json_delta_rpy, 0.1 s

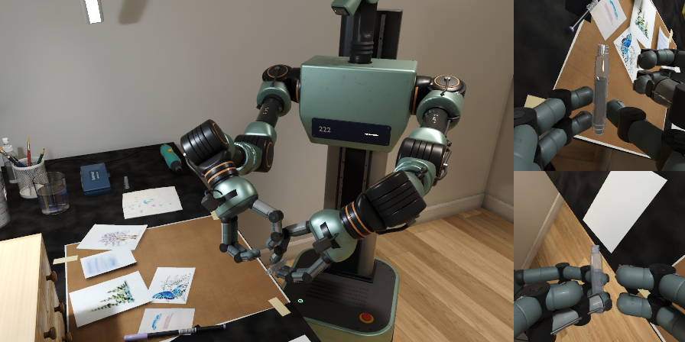R 739 -41 130, 34 64 -69, 10 -76 -65, 25, tips 0 -22 130, 12 20 131, -12 20 130. L 721 -12 105, 11 -75 -65, -30 -65 70, 8, tips 0 13 146, 12 -12 147, -12 -12 147. Camera 1315 173 568, -85 -33 -41, -37 93 0

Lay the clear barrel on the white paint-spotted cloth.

{"right": {"position": {"x": 3.4, "y": 6.6, "z": -6.6}, "grip": 0.19}, "left": {"grip": 0.00}}
